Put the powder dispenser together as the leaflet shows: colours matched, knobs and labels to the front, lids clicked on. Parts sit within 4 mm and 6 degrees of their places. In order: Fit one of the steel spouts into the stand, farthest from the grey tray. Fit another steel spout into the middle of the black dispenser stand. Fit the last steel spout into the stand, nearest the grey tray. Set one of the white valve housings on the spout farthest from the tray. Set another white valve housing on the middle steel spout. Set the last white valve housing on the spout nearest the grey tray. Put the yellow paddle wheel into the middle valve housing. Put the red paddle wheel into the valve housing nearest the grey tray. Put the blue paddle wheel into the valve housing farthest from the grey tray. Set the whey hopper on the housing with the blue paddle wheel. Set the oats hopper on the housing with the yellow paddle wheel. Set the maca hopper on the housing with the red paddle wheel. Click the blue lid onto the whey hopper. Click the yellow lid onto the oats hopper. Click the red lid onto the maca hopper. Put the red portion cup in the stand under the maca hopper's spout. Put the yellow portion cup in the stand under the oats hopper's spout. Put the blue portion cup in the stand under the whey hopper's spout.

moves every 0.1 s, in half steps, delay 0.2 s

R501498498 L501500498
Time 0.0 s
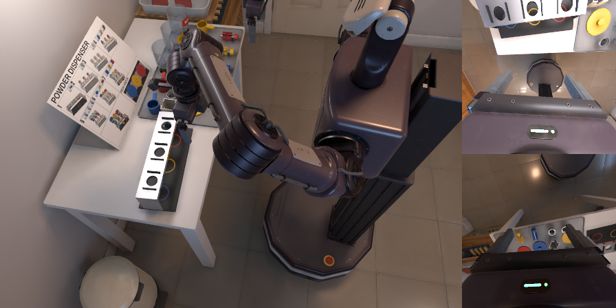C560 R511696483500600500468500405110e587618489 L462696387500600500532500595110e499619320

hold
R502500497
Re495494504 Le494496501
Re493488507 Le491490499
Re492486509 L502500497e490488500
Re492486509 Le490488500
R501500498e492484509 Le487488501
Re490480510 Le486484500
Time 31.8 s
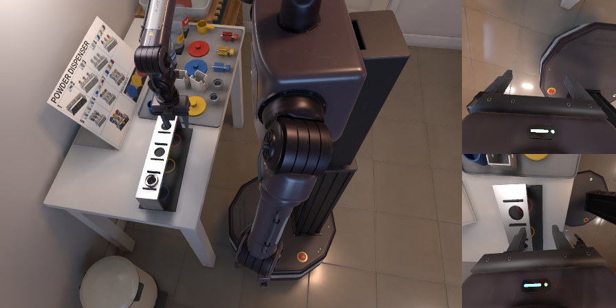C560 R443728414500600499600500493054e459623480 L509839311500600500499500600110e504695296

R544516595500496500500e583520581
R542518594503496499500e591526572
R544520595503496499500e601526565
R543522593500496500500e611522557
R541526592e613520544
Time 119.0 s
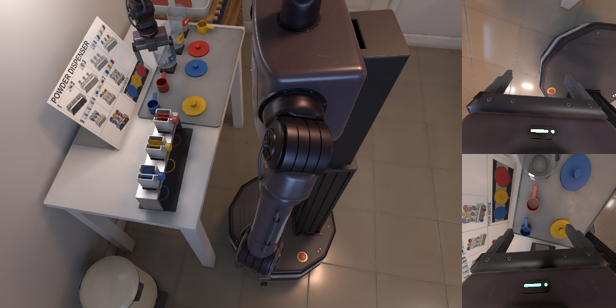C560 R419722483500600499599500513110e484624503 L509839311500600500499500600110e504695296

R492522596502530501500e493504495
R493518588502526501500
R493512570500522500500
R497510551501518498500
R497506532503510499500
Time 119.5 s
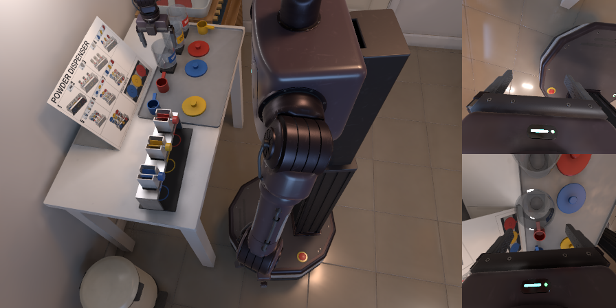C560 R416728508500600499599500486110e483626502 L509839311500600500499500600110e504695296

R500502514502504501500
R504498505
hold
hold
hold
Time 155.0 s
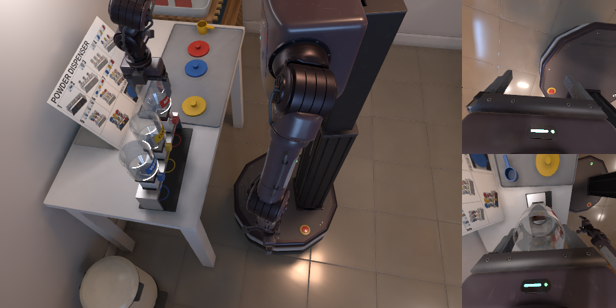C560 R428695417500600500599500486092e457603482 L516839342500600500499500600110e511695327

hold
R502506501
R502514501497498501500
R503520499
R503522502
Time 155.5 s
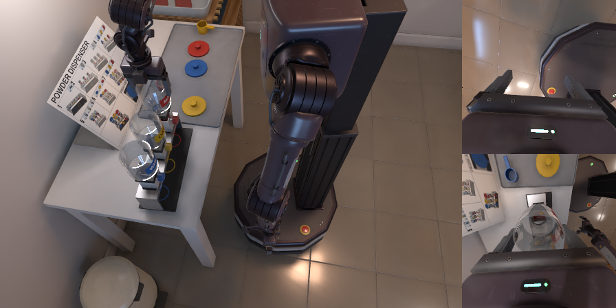C560 R427696417500600500599500486092e456604482 L516839342500600500499500600110e511695327

R503520502e497504493
R502518501e497504493
R502514501
R503512502
R503506502
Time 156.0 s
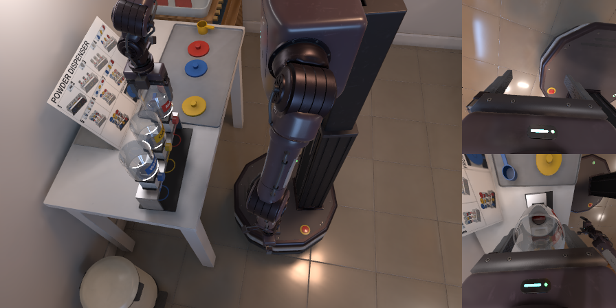C560 R427702417500600499599500487092e455606481 L516839342500600500499500600110e511695327

hold
hold
R503502502500500500518
hold
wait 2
R502500501
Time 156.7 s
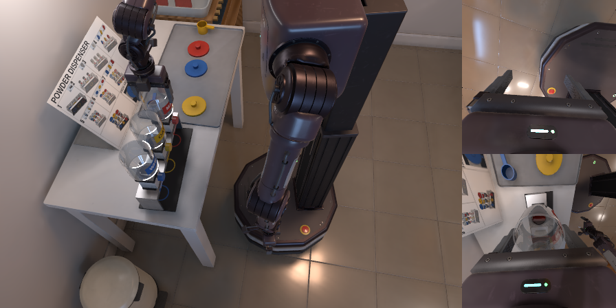C560 R428703417500600499599500487092e455606481 L516839342500600500499500600110e511695327

hold
R502492501
R503486502
R503472502
R504454505
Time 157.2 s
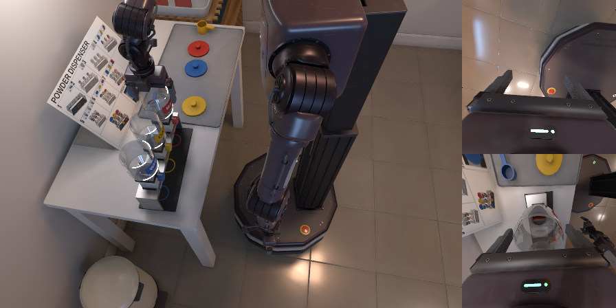C560 R427703417500600499599499487110e455606481 L516839342500600500499500600110e511695327

R509442516e515468517
R519436532e528448529
R528446548e532452541
R530468552e528474548
R525488544
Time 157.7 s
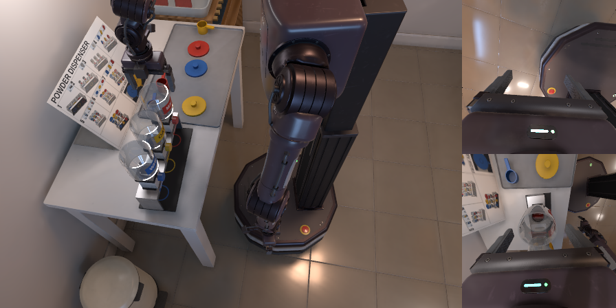C560 R430689422500600499599500487110e461596489 L516839342500600500499500600110e511695327

R516496530
R509498516
hold
hold
hold
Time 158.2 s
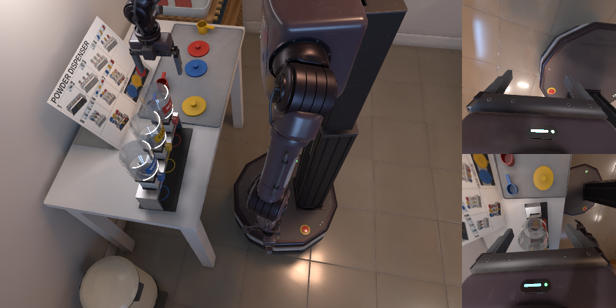C560 R435686430500600499599499487110e465594496 L516839343500600500499500600110e511695327

R503498502
B500500505
B500500519
B499501537
B499501549
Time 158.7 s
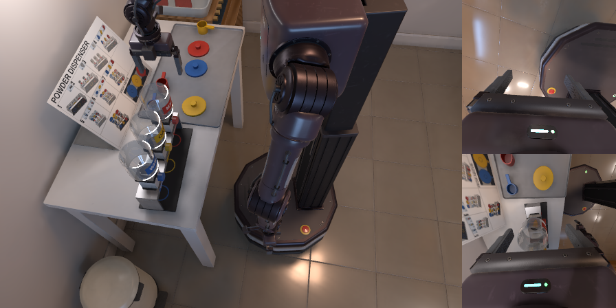C560 R434686428500600499599499489110e463594494 L518839342500600500496500600110e513695326

B499501553
B499501549
B500501536
B500500517
hold
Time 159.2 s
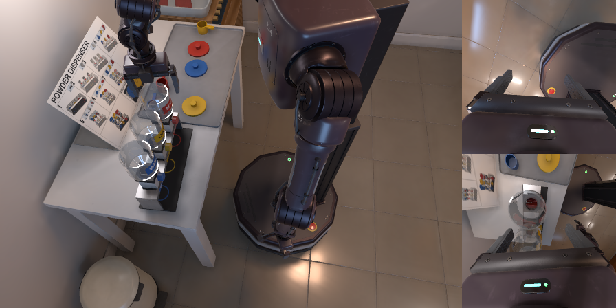C560 R434686407501600499600499507110e450594477 L531839337500600500479500598110e529695321

hold
hold
hold
hold
R503500509500500500460
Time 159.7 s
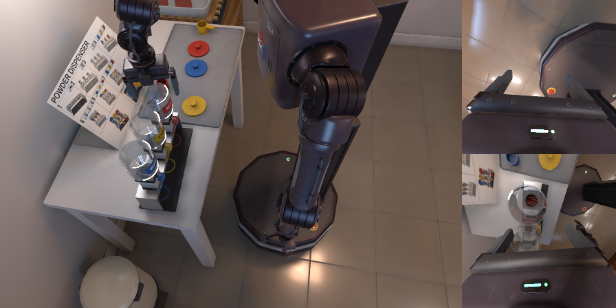C560 R434686407501600499600499508110e449594477 L532839338500600500478500598110e529695321

R504500522500500500460
R506502538500500500460
R509504554
R512506574500502500500
R512510588500502500460
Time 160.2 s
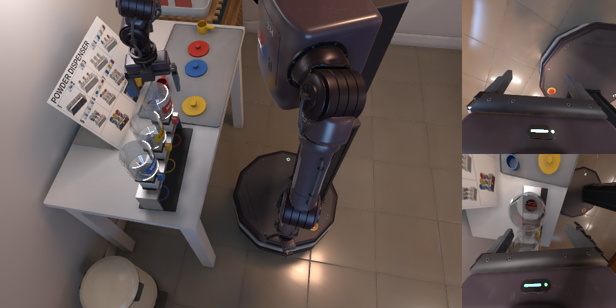C560 R435687415501600499600499507098e451595484 L532839338500600500478500598110e529695321

R514516597500500500461e535514580
R514520597
R515524598500502500500
R514528597
R513534594
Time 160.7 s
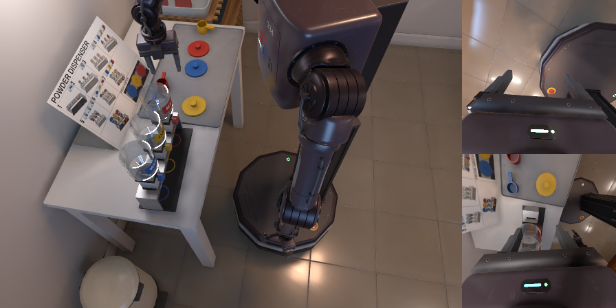C560 R438692441500600499600500506062e462601508 L532839338500600500478500598110e529695322

R513538594e556542563
R513542591502502501500
R513546587
R513552584
R512556581
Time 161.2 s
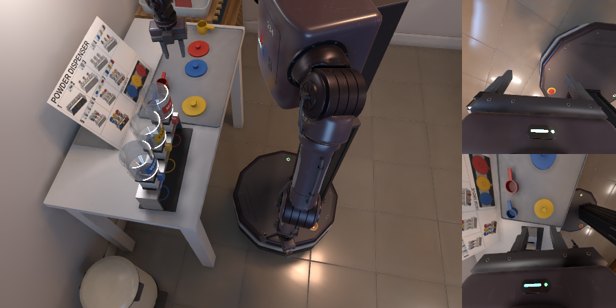C560 R441703467500600499600500505044e479616527 L532839338500600500478500598110e529695321

R513558580502502501500
R513562577
R511566573
R509570572503502499500e536518510
R508572569e521498505 Le500498507
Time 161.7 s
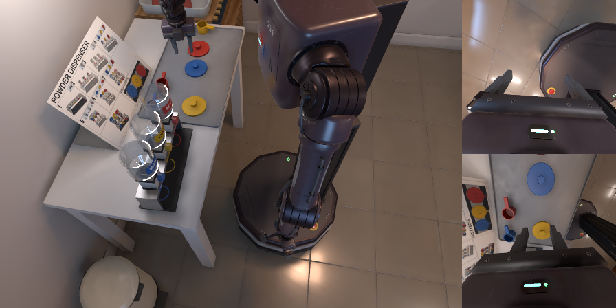C560 R444721489500600499600500504044e497630535 L532839338500600500478500598110e529695321

R509574564e511494505
R510578563e505500503
R510572553501502503500e493500500
R507562536
R504550522
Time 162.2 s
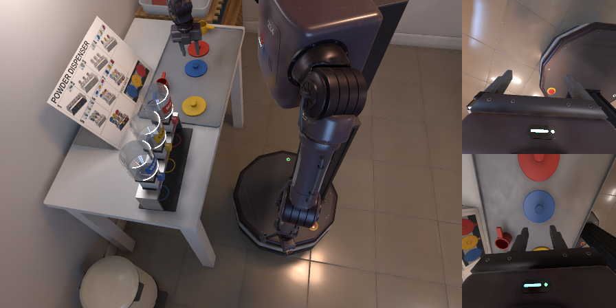C560 R446742506501600500600499503044e499630535 L532839338500600500478500598110e529695322

R502534511
R503520502
R503508499
hold
R503498499
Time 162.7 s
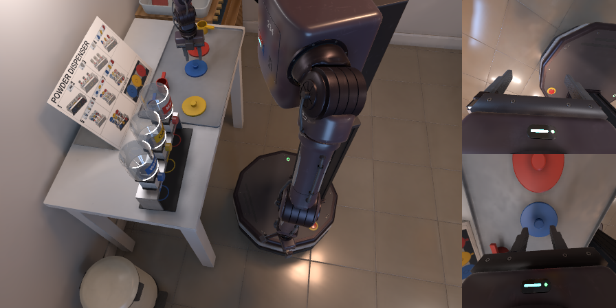C560 R446751510500600500600500503044e495630534 L532839338500600500478500598110e529695322

hold
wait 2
R502498497
R502498494
hold
hold
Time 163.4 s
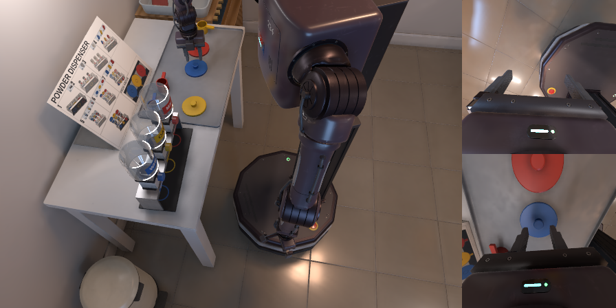C560 R446751510500600500600500503044e495630534 L532839338500600500478500598110e529695322

hold
R502506501
R502518501
R502532501500502500500
R500540500
R500534500e475512487
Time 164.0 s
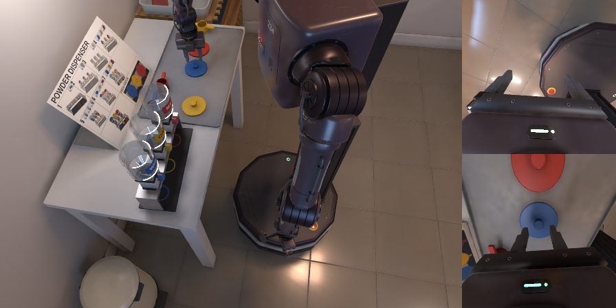C560 R446755510500600500600500503044e491631533 L532839338500600500478500598110e529695322

R503522499e487514494
R506510499
hold
hold
R501498498500500500460
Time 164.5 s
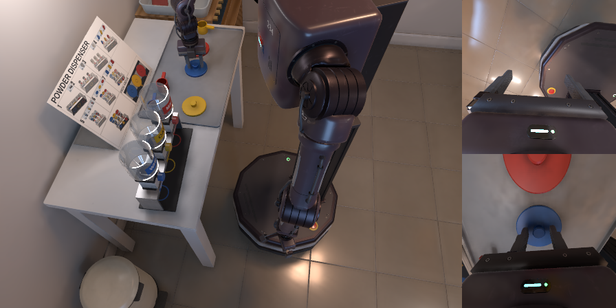C560 R446762510500600500600500502044e487633531 L532839338500600500478500598110e529695322

R500498500500500500460
R500498500500500500460
hold
hold
R504498498500500500464
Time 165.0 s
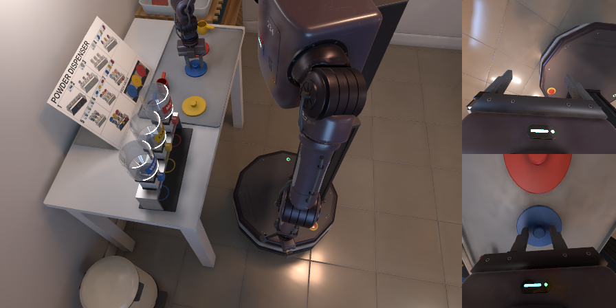C560 R446762510500600500600500502043e487633531 L532839338500600500478500598110e529695322

hold
hold
hold
R501490498
R501478498
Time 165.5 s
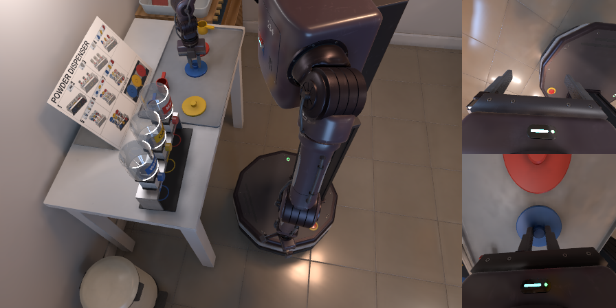C560 R446762510500600500600500502025e487633531 L532839338500600500478500598110e529695322

R501460498
R501442496
R501422488500502500500
R498408482
R498404472501502498500
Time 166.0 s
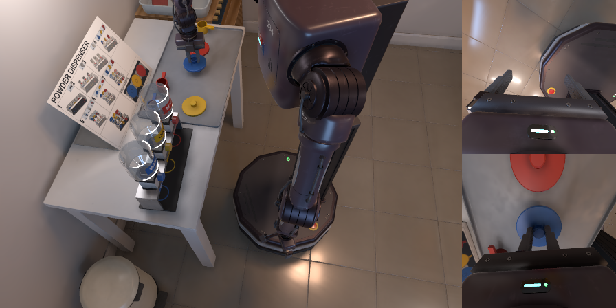C560 R446749509500600500600500501025e496630535 L532839338500600500478500598110e529695322

R496404461501504498500
R492406451
R491412443500502500500
R490418433
R490428430500502500500
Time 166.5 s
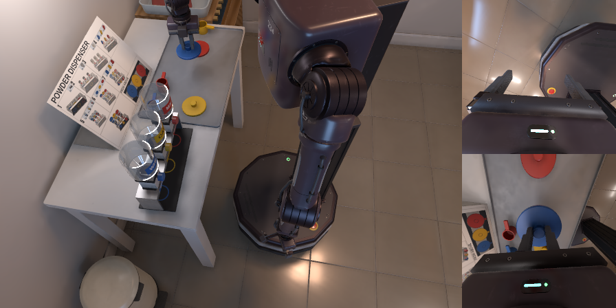C560 R444723498500600500600500499025e502629536 L532839338500600500478500598110e529695322

R493452447
R495474468499502497500
R499484477
R499484480
R499484477
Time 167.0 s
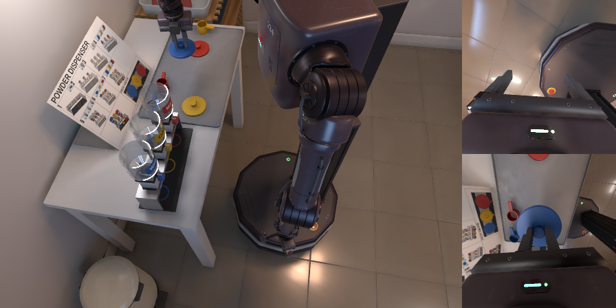C560 R442711485501600500600499497025e493628534 L532839338500600500478500598110e529695322

R499484477e482490495
R499484477e480482494 Le501500503
R499484480e481482492
R493470464502502501500e466474486
R491454436500502500500e445460474
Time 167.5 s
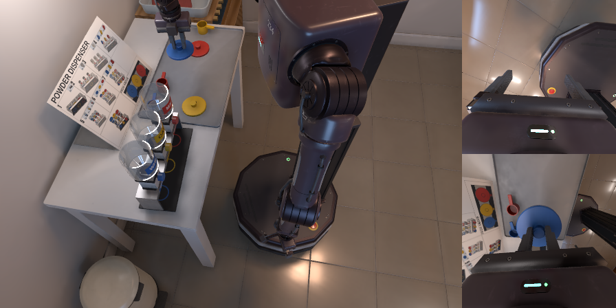C560 R441707480500600500600500497025e489625532 L532839338500600500478500598110e530695322

R488446414500502500500e427452457
R486446408500502500500e427440450
R485450405500502500500e431426438
R484450407e438426431
R487454406497502501500e448428423
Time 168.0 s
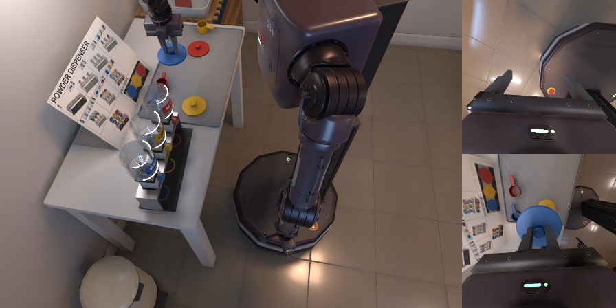C560 R436694458500600501600500495025e471610520 L532839338500600500478500598110e529695322

R485458405497504501500e456432419
R484462404e457450415
R485466402500502500500e458466413
R486472401e465464406
R484476399498502499500e475462403
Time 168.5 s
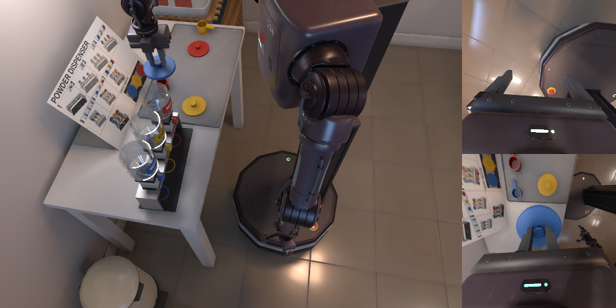C560 R432683431500600501600500492025e458594497 L532839338500600500478500598110e529695322

R484478399497504501500e479474403
R484482399
R483488401499502502500
R481492400
R483496398500502500500
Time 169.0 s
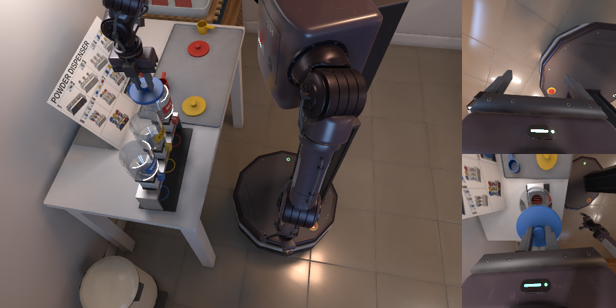C560 R427678402500600500599500490025e452588470 L532839338500600500478500598110e530695322

R484500399e501510392
R485506402499502502500e509514395
R484512407499504502500e514524395
R487520420
R489528442
